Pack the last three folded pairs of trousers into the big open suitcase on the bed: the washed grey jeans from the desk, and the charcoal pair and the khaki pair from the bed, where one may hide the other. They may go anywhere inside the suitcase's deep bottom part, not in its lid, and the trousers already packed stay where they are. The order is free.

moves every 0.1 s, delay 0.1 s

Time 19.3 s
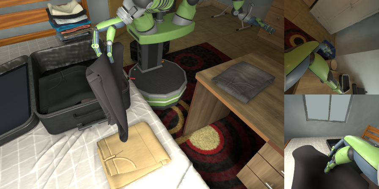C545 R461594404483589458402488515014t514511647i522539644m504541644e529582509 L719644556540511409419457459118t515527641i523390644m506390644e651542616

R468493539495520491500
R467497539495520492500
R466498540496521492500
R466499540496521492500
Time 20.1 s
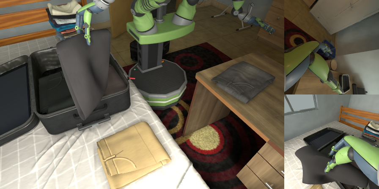C545 R438593430479588458420510559014t514511648i522539644m504541644e526576511 L719644556540511409419457459118t515527641i523390644m506390644e651542616

R465499539495521493500e483494497
R465500539495521493500
R464500540495520493500
R464500540494520493500
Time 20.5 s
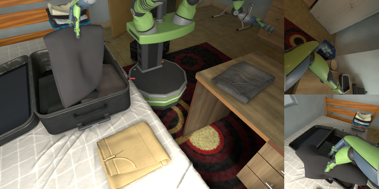C545 R425593444476588458440520577014t514511648i522540644m504541644e520574510 L719644556540511409419457459118t515527641i523390644m506390644e651542616

R463499540494520493500
R463500539493521494500
R462500540493521494500
R462500539493520494500
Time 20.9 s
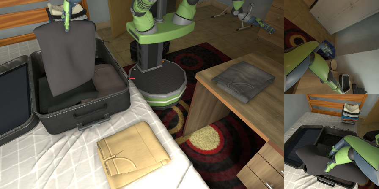C545 R411593458472586458464531588014t514511648i522540644m504541644e511570510 L719644556540511409419457460118t515527641i523390644m506390644e651542616

R462500539493520494500
R462501539492520495500
R461501539492521496500
R461500539492520496500
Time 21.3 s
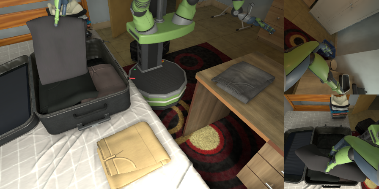C545 R396594472467585458489541591014t514511648i522540644m504541644e500567510 L719644556540511409419457460118t515527641i523390644m506390644e651542616

R461500539492520496500
R460500539492520496500
R460501538491520496500
R459501538491520497500
